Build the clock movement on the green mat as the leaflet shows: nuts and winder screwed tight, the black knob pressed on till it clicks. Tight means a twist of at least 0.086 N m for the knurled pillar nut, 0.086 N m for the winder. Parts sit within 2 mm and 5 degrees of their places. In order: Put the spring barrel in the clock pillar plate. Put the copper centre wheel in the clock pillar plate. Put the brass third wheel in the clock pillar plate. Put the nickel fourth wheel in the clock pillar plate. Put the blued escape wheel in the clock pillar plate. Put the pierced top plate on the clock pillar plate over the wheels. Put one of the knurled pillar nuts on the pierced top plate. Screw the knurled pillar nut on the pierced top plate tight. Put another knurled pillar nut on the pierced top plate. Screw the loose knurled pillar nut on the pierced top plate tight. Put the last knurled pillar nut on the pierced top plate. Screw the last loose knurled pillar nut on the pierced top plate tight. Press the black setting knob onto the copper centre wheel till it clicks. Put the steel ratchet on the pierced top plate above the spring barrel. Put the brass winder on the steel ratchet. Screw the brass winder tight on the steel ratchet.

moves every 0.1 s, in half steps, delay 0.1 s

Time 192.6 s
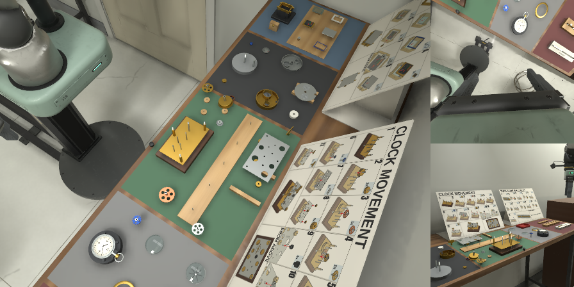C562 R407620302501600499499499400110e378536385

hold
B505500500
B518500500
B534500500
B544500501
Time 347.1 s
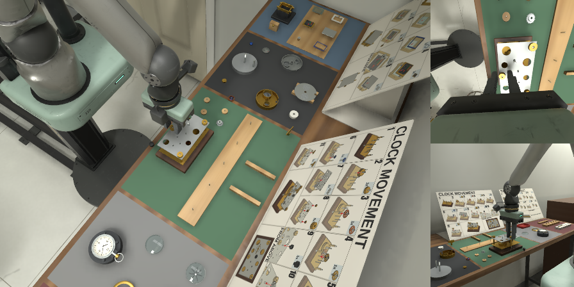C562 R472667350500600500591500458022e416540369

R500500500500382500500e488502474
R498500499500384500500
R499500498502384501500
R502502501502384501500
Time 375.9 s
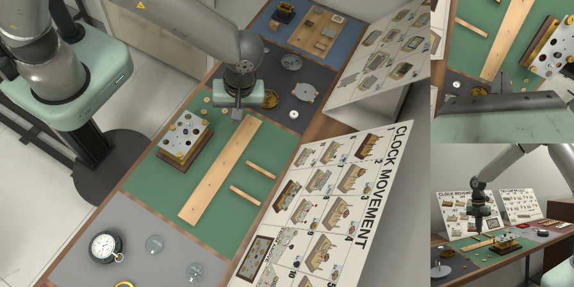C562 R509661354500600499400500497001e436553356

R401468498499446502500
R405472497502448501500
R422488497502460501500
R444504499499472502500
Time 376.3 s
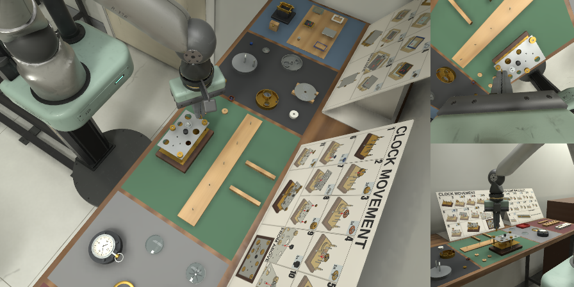C562 R487655353501600499409500459001e417543360

R471518498499484502500
R492522500
R500516500502500501500
R500508500
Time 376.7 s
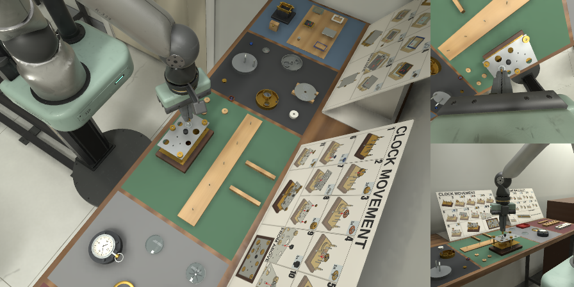C562 R482659353500600499414500450001e413541362

hold
hold
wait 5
R502500501
hold
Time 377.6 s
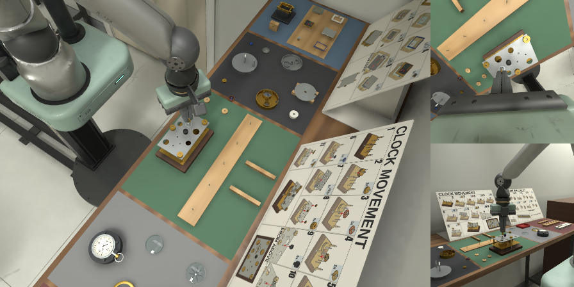C562 R482659353500600500413500450001e413542361

R502504501499492498500
R500508500499476498500e498504485
R500508500500466500500e498506479
R501506498502464501500
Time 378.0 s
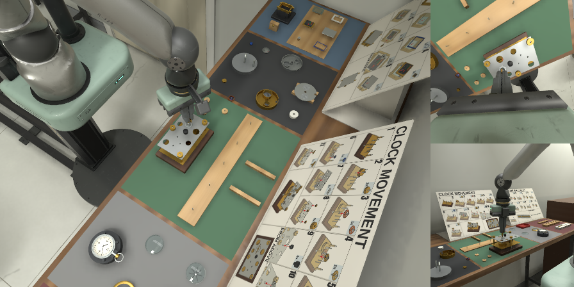C562 R482661353501600499422500437001e413543358

R500504500500472500500
R500506500
R500506500
R500504500500500500500
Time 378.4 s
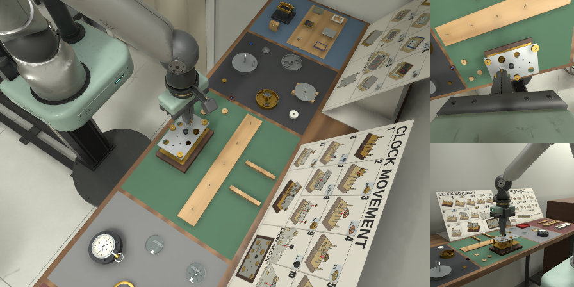C562 R482662353501600499431500428001e414543357

hold
hold
R500502500500530500500
R500502500500562500500
R500502500501588498500
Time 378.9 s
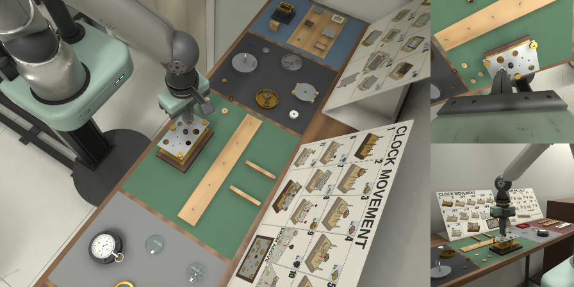C562 R482662353501600499420500440001e414543357

R500502500501608498500
R502502501502616501500
R502502501502618501500
R502502501501618498500
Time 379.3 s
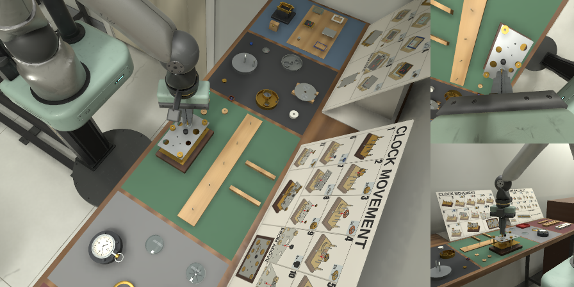C562 R482662353500600499401500516001e416542363

R502502501501618498500
R502502501502618499500
R502502501502618499500
R502502501501618498500
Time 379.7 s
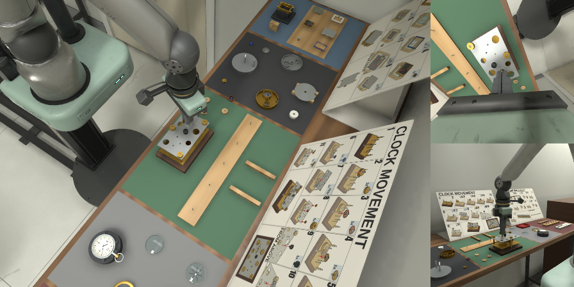C562 R482662353500600499451501587001e418541368

R502502501501618498500
R502504501501616496500
R502504499501616496500
R502504499501618498500
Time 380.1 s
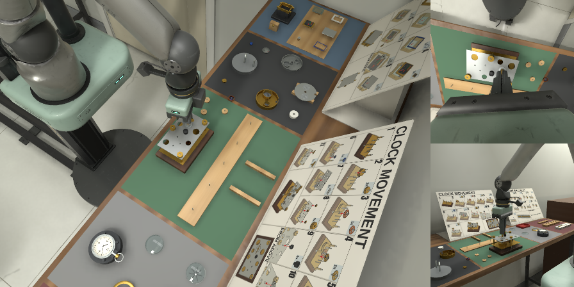C562 R482662353500600500538500593001e419540372

R502504499501618498500
R502504499501618498500
R502504499501618498500
R502504499501618498500
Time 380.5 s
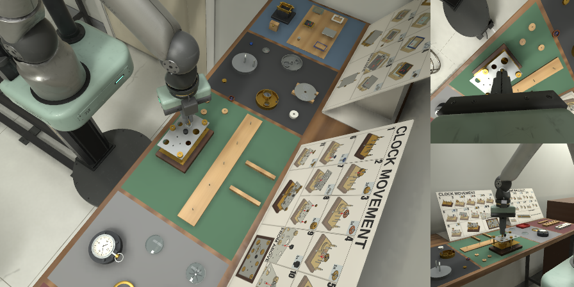C562 R482662353500600500596500528001e420540375

R501504498501618498500
R501504498501616498500
R501504498501616498500
R501504498501618498500
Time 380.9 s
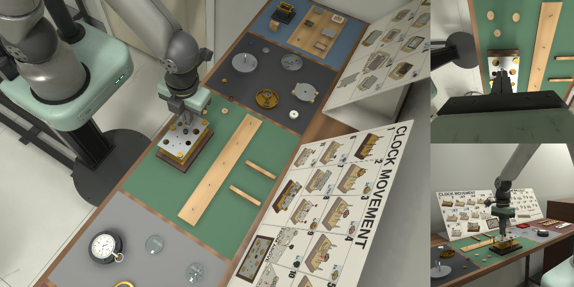C562 R482662353501600499575499434001e422540380

R501504498502614499500
R501504498502596499500
R501504498501574498539
R500504500501542498500
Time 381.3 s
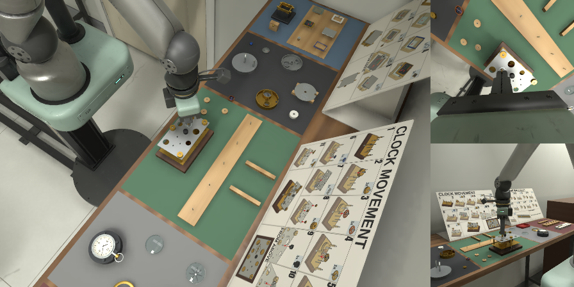C562 R482662353500600500517500402001e423540382

hold
hold
hold
hold
R501500498500486500500
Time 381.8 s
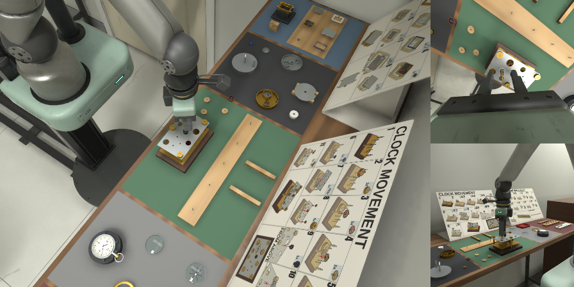C562 R482662353501600500506500400040e424541382

R500500500498466499500
R500500500498432499500
R500500500499402502500
R501500498499390502500
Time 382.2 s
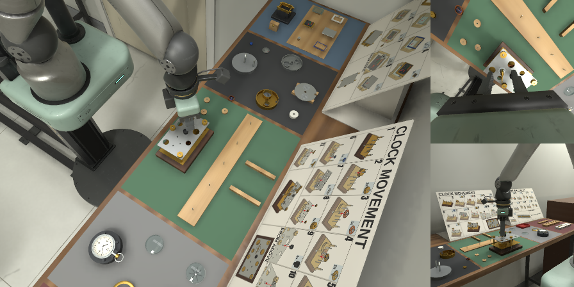C562 R482662353501600499534499406040e423540382

R500500500500386500500
R499498502500386500500e489500478
R500500500498388499500
R501500498498388499500
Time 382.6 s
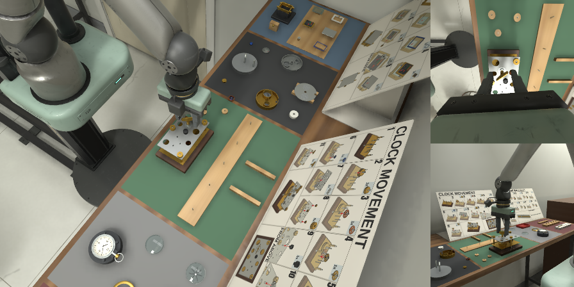C562 R482662353501600500593499464040e421540378

R500500500499386502500
R500500500499386502500
R500500500500386500500
R499500502500386500500
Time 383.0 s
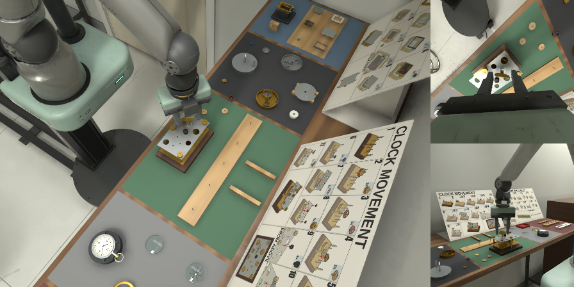C562 R482662353501600499588500548040e420540375

R500500500498386501500
R500500500498388501500
R500500500500388500500
R500500500500386500500
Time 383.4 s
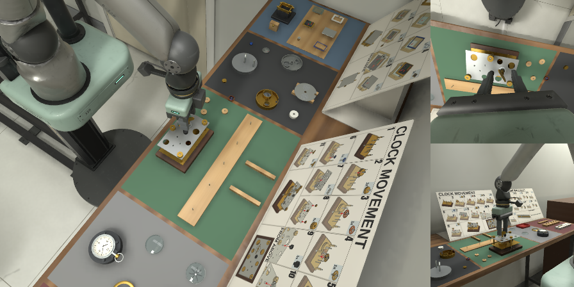C562 R482662353501600499519501598040e419541372

R500500500498386499500
R500500500498388501500
R500500500499386502500
R500500500500386500500
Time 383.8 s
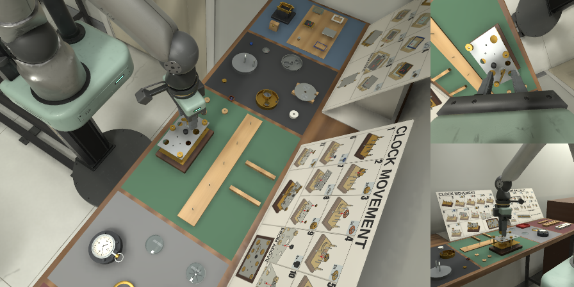C562 R482662353501600499437501578040e418541368

R500500500500388500500
R500500500498386499500
R501500498498386499500e490506470
R500498500500388500500
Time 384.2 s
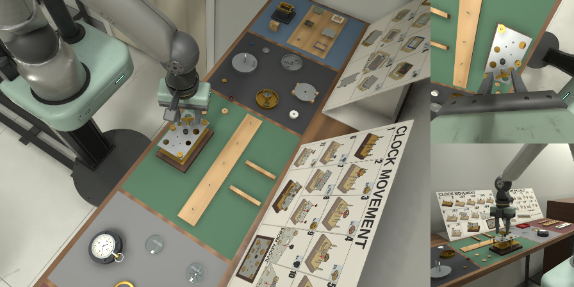C562 R482662353501600499400501502040e416542364

R500500500499392502500
R500500500498420499500
R500500500500454500467
R500500500500480500500
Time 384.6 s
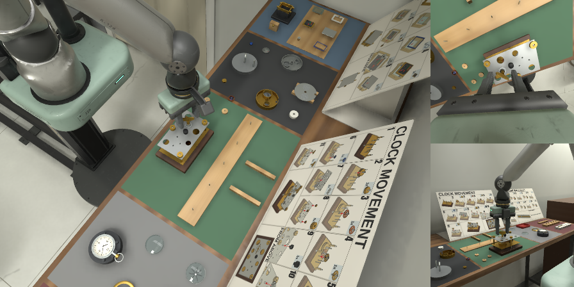C562 R482662353501600499427500432040e414543357

R500500500500494500500
hold
R500500500
hold
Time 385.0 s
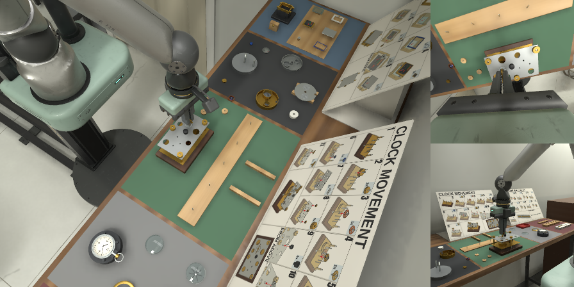C562 R482662353501600499433500425004e414543357

hold
R500500500500516500500
R500500500500536500500
R500500500500568500500
R500500500502598501497
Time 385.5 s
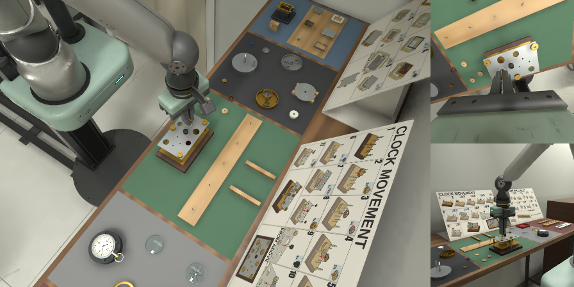C562 R482662353501600499420500440004e414543359

R500500500501610498500
R502500501501612498505
R502500501502614501500
R500500500500614500500
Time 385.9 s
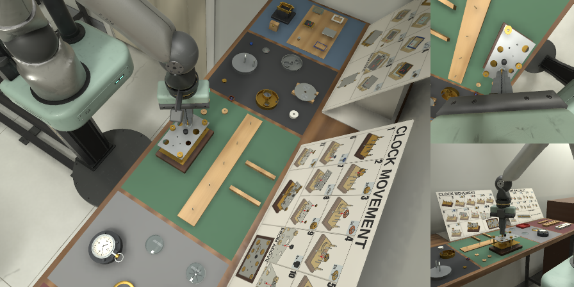C562 R482662353501600500400501509003e416542363

R500500500500614500500
R500500500500614500500
R501500498500612500500
R500500500501612498500
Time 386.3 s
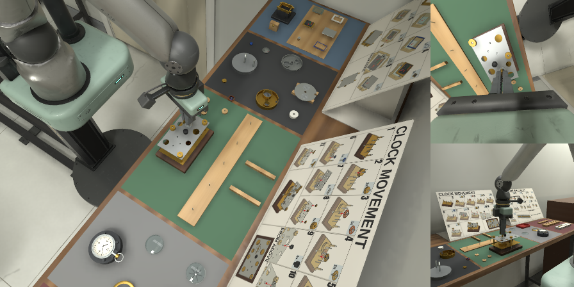C562 R482662353501600499443501582003e418541368

R500500500501614498500
R500500500502614501500
R500500500502614501500
R500500500500614500500
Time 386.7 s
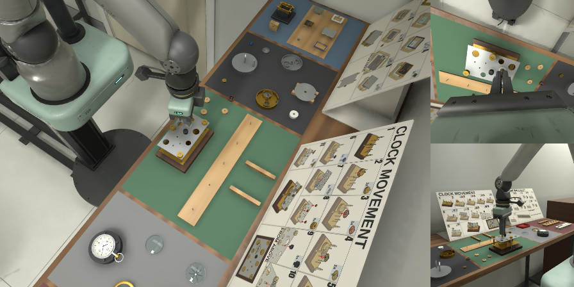C562 R482662353501600500526500597003e419540372

R500500500500614500500
R500500500501612498500
R500500500501612498500
R500500500502614499500
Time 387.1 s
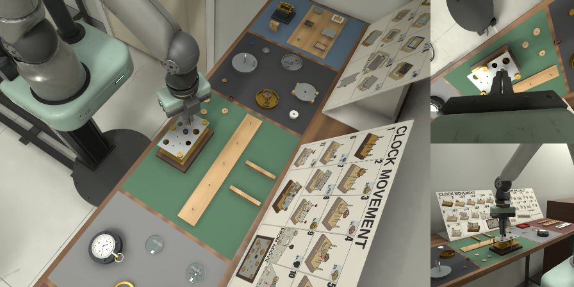C562 R482662353501600499591500542003e420540376

R502500501502614501500
R502500501500614500500
R502500501501614498500
R500500500501612498500
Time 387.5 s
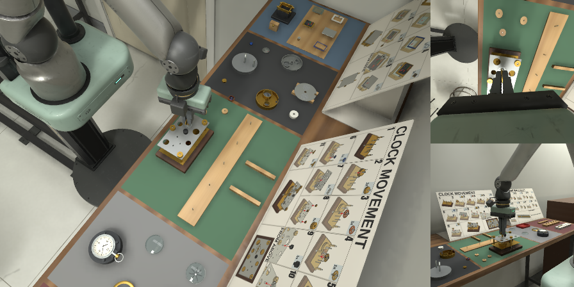C562 R482662353500600499590499457003e422540379

R500500500500612500500
R500500500500608500500
R500500500501580498500
R500500500501548498537
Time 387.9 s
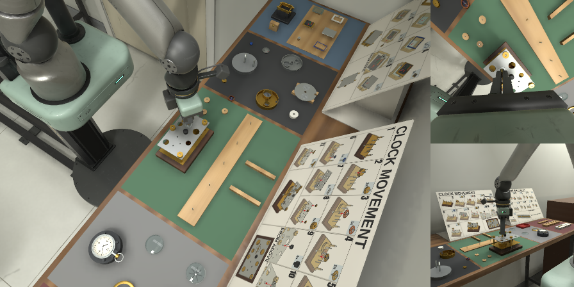C562 R482662353501600499527499404003e423540382

R500500500500522500500
hold
hold
hold
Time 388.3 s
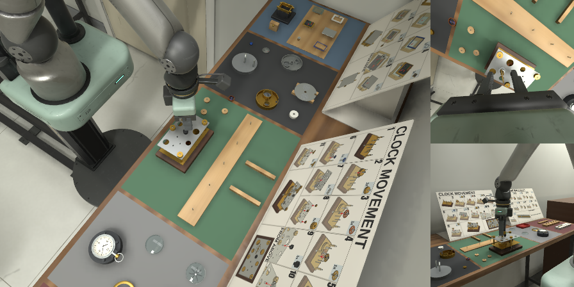C562 R482662353501600499505499400040e423540383

hold
R500500500500486500500
R500500500500466500500
R501500498500432500500
R500500500500402500500
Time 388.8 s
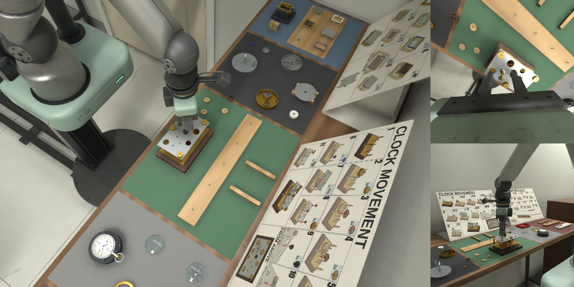C562 R482662353501600499518499402040e423540382

R500500500499390502500
R500500500498386501500
R500500500500386500500e489500478
R498500499500386500500
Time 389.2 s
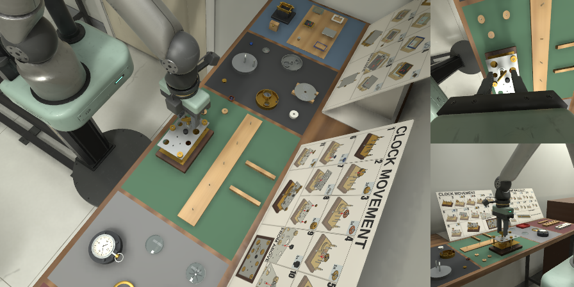C562 R482662353501600499583499445040e422540379

R501500498500386500500
R501500502500386500500
R500500500498388501500
R498500499498388501500
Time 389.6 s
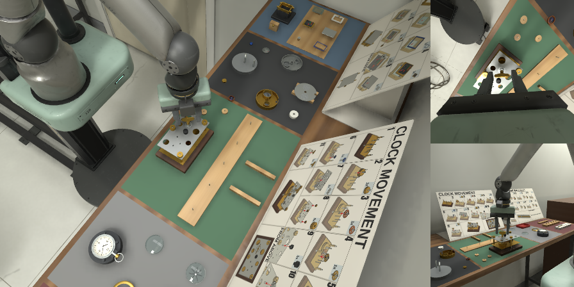C562 R482662353501600500596499529040e420540375

R500500500500386500500
R500500500500386500500
R500500500499388502500
R500500500499388502500
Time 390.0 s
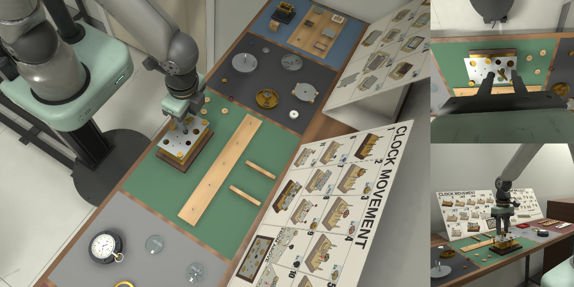C562 R482662353501600500530500595040e419541372

R500500500500386500500
R500500500498386499500
R500500500498388499500
R500500500500386500500
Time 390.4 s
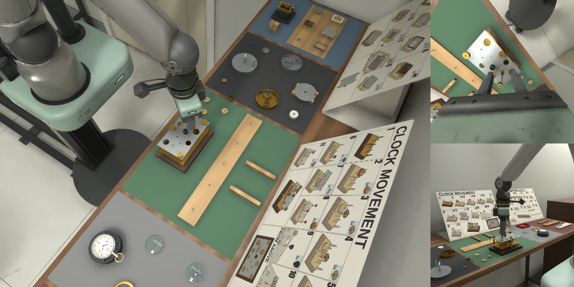C562 R482662353501600500456501590040e418541369

R500500500500386500500
R501500498498386499500
R500500500498388499500
R500500500499388502500e490506470
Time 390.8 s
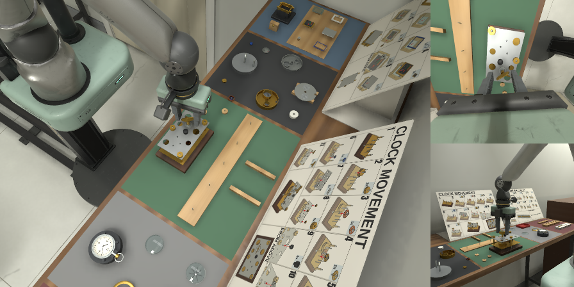C562 R482662353501600500403501523040e416541365

R500500500499386502500
R500500500500392500500
R500500500498422499500
R500500500500454500467
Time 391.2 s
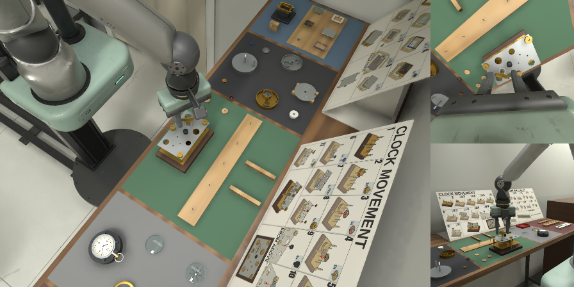C562 R482662353501600500419500442040e414543359

R500500500500478500500
hold
R498500501500500500497
R500500500500502500503
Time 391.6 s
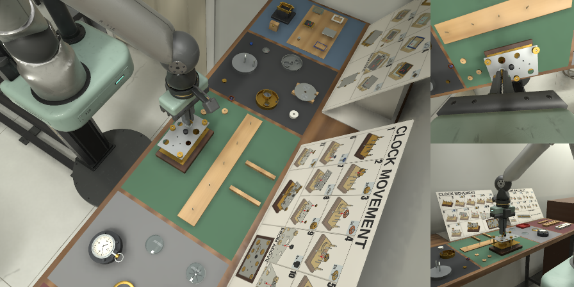C562 R482662353501600499434500425004e414543357

hold
hold
hold
hold
R500500500500524500500
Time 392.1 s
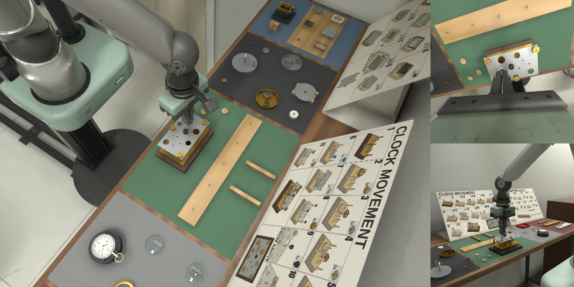C562 R482662353501600499433500426003e414543357

R500500500502554499500
R500500500502584499500
R500500500500606500500
R500500500500614500500
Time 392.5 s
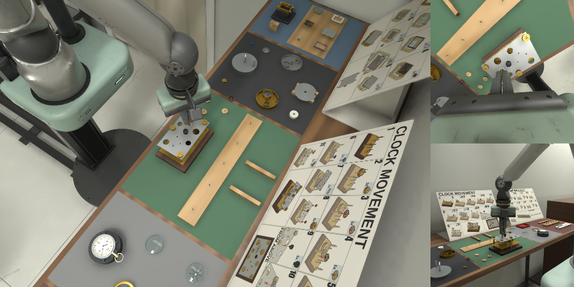C562 R482662353501600500406501466004e414543360

R500500500500616500500
R500500500502616501500
R502500501502616501500
R502500501500616500500
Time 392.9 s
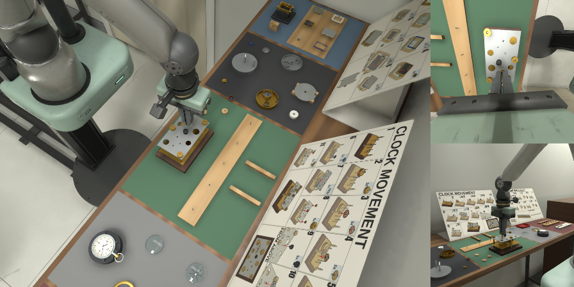C562 R482662353501600500421501561004e417541367

R502500501500618500500
R500500500501618498500
R501500498501616498500
R500500500500616500500
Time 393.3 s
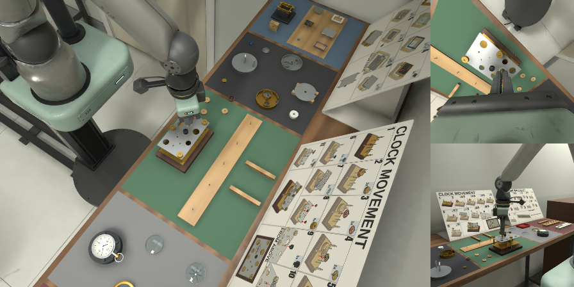C562 R482662353501600499488501599004e418541370

R500500500502618501500
R500500500502618501500
R500500500500616500500
R500500500500616500500
